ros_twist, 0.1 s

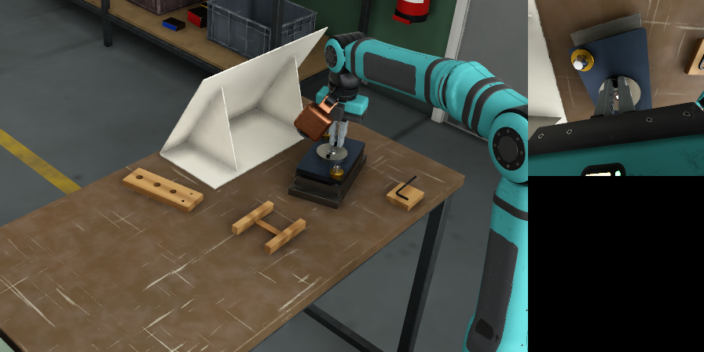R 591 -303 909, 0 0 -100, -99 -16 0, 8. Camera -39 1036 1831, 43 -70 -58, -83 -56 6

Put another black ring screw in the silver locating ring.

twist: {linear: {x: 0.000, y: 0.000, z: 0.000}, angular: {x: 0.00, y: 0.00, z: -1.92}}
gripper: {position: 0.000}
